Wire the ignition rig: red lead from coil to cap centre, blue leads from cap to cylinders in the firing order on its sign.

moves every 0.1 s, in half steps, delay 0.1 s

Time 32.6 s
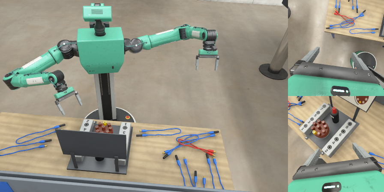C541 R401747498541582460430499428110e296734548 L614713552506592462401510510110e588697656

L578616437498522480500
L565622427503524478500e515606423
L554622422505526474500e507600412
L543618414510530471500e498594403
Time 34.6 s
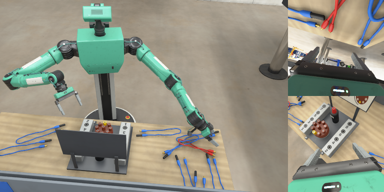C541 R401747498541582460430499428110e296734548 L623780472574565484511511599110e562747573

L479488475514514486500e473500473
L484490484507508491500
L491494493503504494500
hold
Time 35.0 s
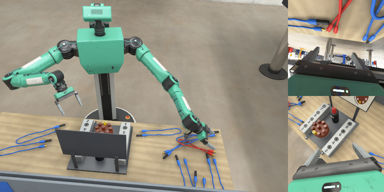C541 R401748498541582460430500428110e296734548 L619778467579559483520500598110e557747568

hold
hold
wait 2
L499494506
hold
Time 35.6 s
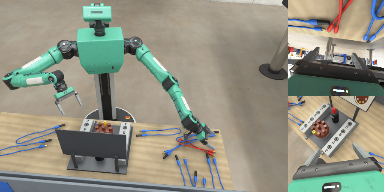C541 R401748498541582460430500428110e296734548 L619778467579559483521500598110e557747568

hold
hold
L502504500498500500460
L506512501496502502460
L510522499492502501460
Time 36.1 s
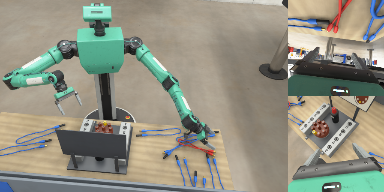C541 R401748498541582460430500428110e296734548 L619778467579559483521501598102e557747568

L514528500488502501460
L514534498488502499460
L514532498488502499474
L512532497488502501500
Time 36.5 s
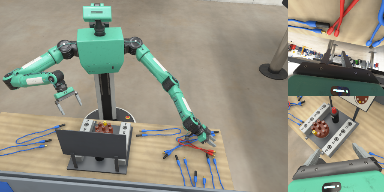C541 R401748498541582460430499428110e296734548 L622784466579558478522508597028e557750570

L514530498488504501500
L512532497490504499500
L513532495492502497500
L507532493
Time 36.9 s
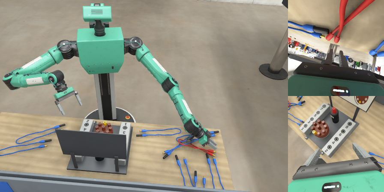C541 R401748498541582460430499428110e296734548 L625791465578556471524515596020e557752571

L505530493
L501524494
L502518500
L503508510
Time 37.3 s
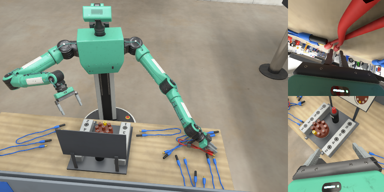C541 R401748498541582460430500428110e296734548 L626799462578555470525517595020e551752565

L504498521500500502503
L500498520
L491500511
L479500506
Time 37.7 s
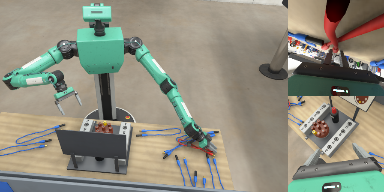C541 R401748498541582460430500428110e296734548 L627799465578555470525517595023e554753569

L469500504
L469502504
L475502503
L485502504
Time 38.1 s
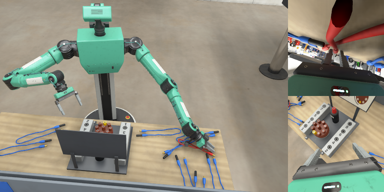C541 R401748498541582460430500428110e296734548 L622799465578555470525517595024e555756571

hold
hold
hold
L492502501500496500497
L490504501498492500500
